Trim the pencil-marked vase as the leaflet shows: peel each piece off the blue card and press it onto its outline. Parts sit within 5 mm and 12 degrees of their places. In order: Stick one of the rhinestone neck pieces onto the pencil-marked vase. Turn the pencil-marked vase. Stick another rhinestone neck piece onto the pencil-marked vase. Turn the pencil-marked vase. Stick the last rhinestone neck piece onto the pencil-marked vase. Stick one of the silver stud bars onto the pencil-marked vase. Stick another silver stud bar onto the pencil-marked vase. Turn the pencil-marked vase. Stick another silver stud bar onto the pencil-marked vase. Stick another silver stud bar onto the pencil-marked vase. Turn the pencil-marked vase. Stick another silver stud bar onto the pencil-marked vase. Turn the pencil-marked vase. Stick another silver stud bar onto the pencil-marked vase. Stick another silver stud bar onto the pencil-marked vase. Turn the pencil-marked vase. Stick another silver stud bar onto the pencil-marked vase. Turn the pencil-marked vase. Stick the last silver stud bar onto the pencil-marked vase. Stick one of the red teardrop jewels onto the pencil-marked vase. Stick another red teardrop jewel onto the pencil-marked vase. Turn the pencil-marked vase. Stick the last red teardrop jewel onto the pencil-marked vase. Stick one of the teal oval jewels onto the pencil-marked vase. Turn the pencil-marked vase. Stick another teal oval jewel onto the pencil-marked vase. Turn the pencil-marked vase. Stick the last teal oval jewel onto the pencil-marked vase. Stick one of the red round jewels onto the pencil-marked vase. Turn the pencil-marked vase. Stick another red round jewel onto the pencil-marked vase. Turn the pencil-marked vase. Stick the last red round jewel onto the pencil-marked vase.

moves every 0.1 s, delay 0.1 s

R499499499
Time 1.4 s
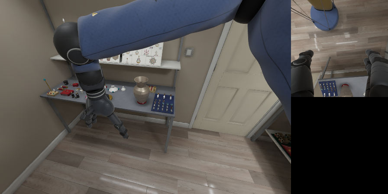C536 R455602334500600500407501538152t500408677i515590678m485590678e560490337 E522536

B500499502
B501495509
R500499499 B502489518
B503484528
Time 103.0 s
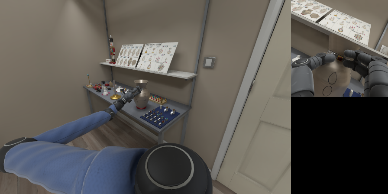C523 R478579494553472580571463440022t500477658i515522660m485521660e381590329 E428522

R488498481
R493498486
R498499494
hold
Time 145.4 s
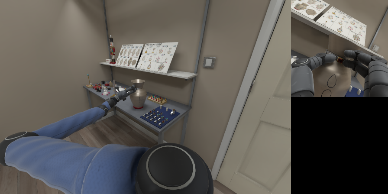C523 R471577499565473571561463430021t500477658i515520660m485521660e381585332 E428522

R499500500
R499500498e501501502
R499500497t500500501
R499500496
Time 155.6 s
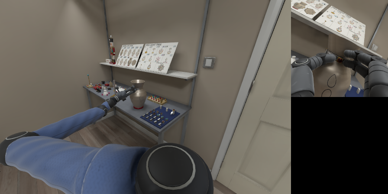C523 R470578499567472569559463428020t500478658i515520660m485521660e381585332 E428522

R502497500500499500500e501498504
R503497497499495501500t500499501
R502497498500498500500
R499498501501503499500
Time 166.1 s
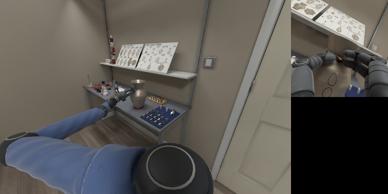C523 R470579498567472569559463428021t500478659i515520660m485521660e381586332 E428522

R502496502
R501497503501502500500
R501497502501503499500
R502497499500499500500e501500503
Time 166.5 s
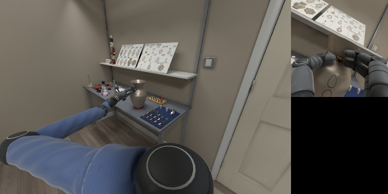C523 R471578499567472568558463428020t500478659i515520660m485521660e381585333 E428522

R504497497499495501500t500499500e498494498
R502496498500498501500
R500498501501503499500
R500499501500501500500
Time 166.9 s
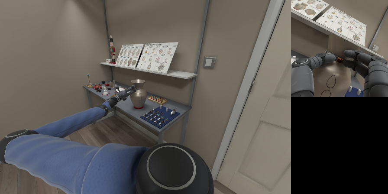C523 R471577499566473570560463429021t500477659i515520660m485521660e381583333 E428522

R502499498499496501500
R502497497500497501500
R501498498501501500500
R499499499
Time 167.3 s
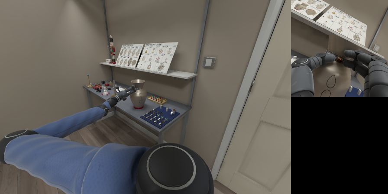C523 R471577499565473571561463430021t500477658i515520660m485521660e380583332 E428522

R499500498500501499500
R499500497
R499501497
R499500497
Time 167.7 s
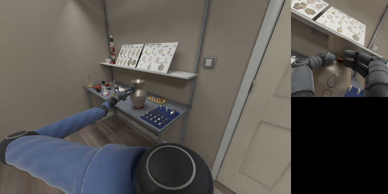C523 R470578499566472569559462429021t500477658i515520660m485521660e381584332 E428522

hold
hold
hold
R502498499500501501500
R503497499
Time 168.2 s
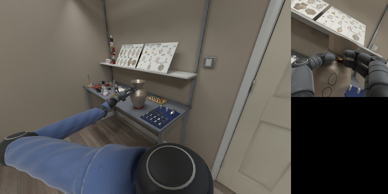C523 R470579498566472570559463429021t500477658i515520660m485521660e381585332 E428522

R503496500
R502496501501500500500
R501496503501502500500
hold
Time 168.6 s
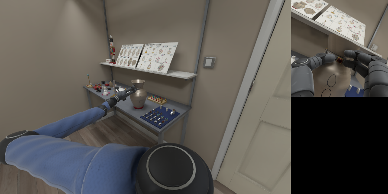C523 R471578499567472569559463428021t500477658i515520660m485521660e381584333 E428522

R502497500500499500500t500500501
R504497497499495501500
R502497499500499500500
R499498501501503499500
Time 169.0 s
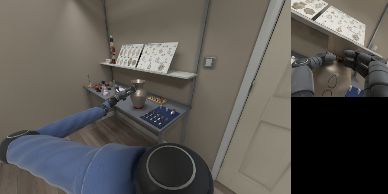C523 R471578499566473570560463429021t500477659i515520660m485521660e381584333 E428522

R500499501501501500500e502501505
R502498498499496501500
R503497496499497501500
R501498498500501500500
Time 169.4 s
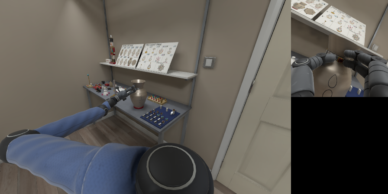C523 R471578500567472569559463428020t500478659i515520660m485521660e381583333 E428522

R499499499
R499499498
R499500497
R499501497501501500500
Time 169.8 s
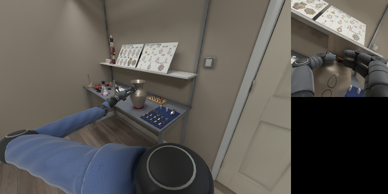C523 R471578499567473569559463429020t500478659i515520660m485521660e381583332 E428522

R499501497
hold
hold
hold
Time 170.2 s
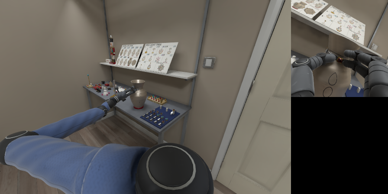C523 R470579498567472569559464428020t500478659i515520660m485521660e381584332 E428522

R502497499500499499500
R502496499
R503496500500499500500
R502495501
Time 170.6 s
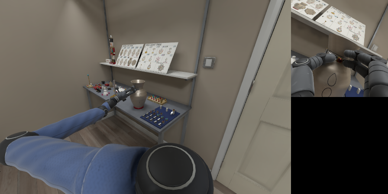C523 R470578498566472569559463428020t500478659i515520660m485521660e381585332 E428522

R501496502500501499500
R500497502501502499500
R502498500500499500500
R504497498499496501500
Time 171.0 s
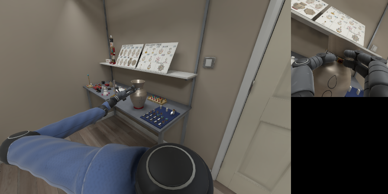C523 R471578500567471568558463428020t500478659i515520660m485521660e381585333 E428522

R502497498500499500500t500499500
R500497500501503499500
R500499501500501500500
R503498498499496501500
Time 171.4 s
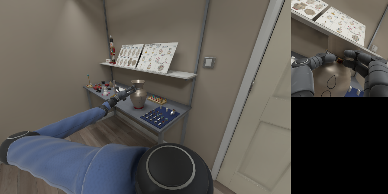C523 R471578499566471569559463428021t500478658i515520660m485521660e381585333 E428522

R502497497500497501500e499495500
R500498498501501500500e501499504
R499499499e502504504
R499499498
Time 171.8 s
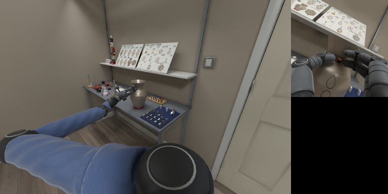C523 R471578499566472570560463429021t500477659i515520660m485521660e380583333 E428522

R499499496t500501500
R499501496
R499501497
hold
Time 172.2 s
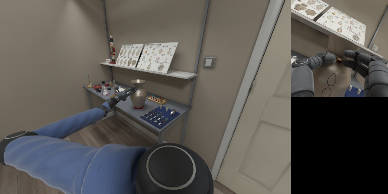C523 R470578498566472570560463429020t500478658i515520660m485521660e380584332 E428522

hold
hold
R502497499500501500500
R504497500
R503496501
